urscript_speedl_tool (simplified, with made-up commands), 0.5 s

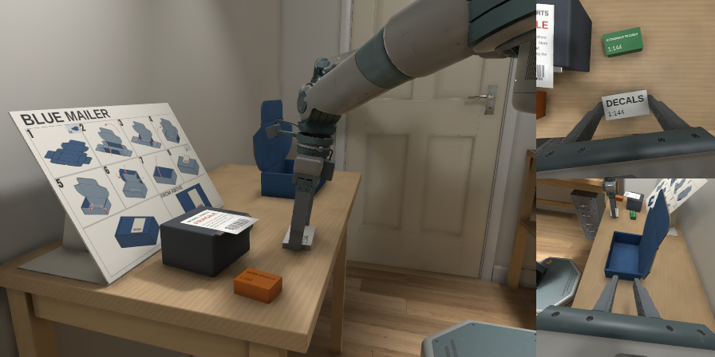R 147 113 1261, -24 73 -64, -94 0 35, 36. L 62 280 683, -13 99 3, 23 0 97, 99. Base. Camera 1055, 0 24 97, 100 0 0

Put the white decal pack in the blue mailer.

right: speedl(in_tool([0.000, 0.000, 0.000, 0.00, 0.00, 0.00]), a=5)
right: rq_move(184)
left: speedl(in_tool([0.044, 0.193, -0.110, -0.01, 0.00, 0.07]), a=5)
left: rq_move(62)
set_base([0.000, 0.000, 0.000])
